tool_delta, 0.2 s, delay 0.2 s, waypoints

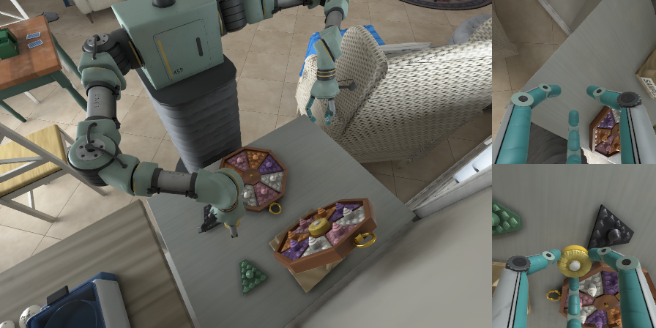R -68 694 216, 0 100 0, -21 0 98, 48, tips 0 -31 146, 29 16 146, -27 16 146. L 271 628 583, 12 93 -36, 29 -38 -88, 46, tips 0 31 146, 27 -16 147, -27 -16 147. Base. Camera 763, -3 85 52, 100 3 0

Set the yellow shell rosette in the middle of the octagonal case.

R424623500500500501485t500516494i480489492m521488490 L500500500500500500499t500500500i499500500m500500500 B500500500
